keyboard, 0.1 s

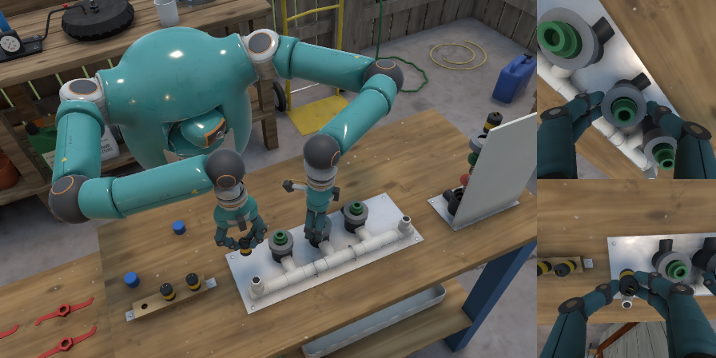R -122 757 512, 0 100 0, 92 0 39, 16, tips 0 -16 144, 12 17 146, -12 17 146. L 51 805 590, -2 100 0, 32 0 95, 56, tips 0 35 145, 12 -37 147, -12 -38 146. Base. Camera 1725, -6 73 68, 100 9 0

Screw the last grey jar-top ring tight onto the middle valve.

R> x15 L> a1 q12 z10 thumb 0 2 0 index 0 -2 0 middle 0 -1 0
